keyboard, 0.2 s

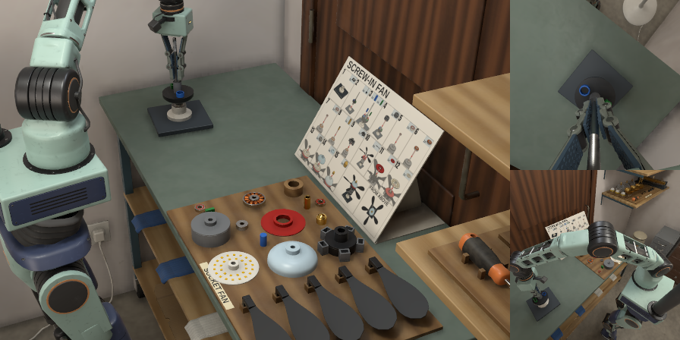R -227 965 1993, 0 100 -1, -96 0 28, 9. Base. Camera 1122, 0 54 84, 100 1 0

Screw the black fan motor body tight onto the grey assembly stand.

> f1 z27
